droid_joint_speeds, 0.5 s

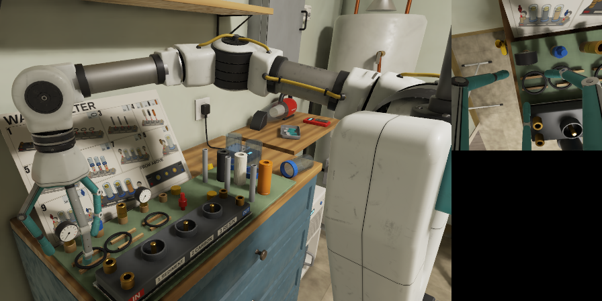R joints 104 -11 -100 66 -75 83 15, 468 252 51, 0 0 -100, -50 -86 0, 78, tips 0 -45 200, 40 22 199, -39 23 199. Torso joints 322. Base. Camera -37 363 433, 66 -65 -38, -70 -71 2

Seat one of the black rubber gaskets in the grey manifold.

[-0.07, -0.01, -0.05, 0.00, -0.05, -0.06, 0.00, 0.55, 0.000, 0.000, 0.000, 0.000, 0.000, 0.000, 0.000, 0.000, 0.000, 0.000, 0.000, 0.000, 0.000]
